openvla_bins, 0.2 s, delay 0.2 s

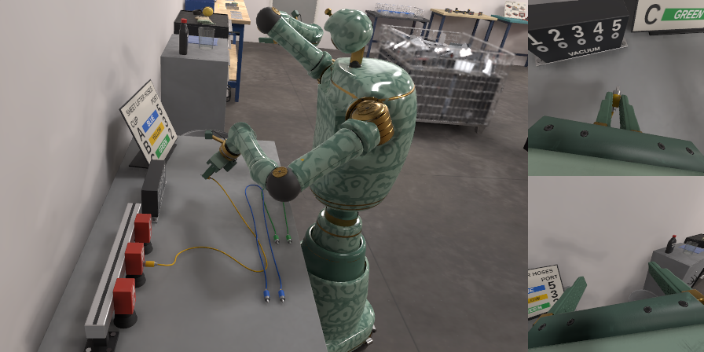R 16 -615 1852, -89 -16 43, 44 -60 67, 110. L -191 -7 1452, -60 56 58, 41 -41 82, 14. Base. Camera 813, 10 -87 -48

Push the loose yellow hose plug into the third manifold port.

128 128 128 128 128 128 255 108 134 123 130 101 114 1 128 128 128
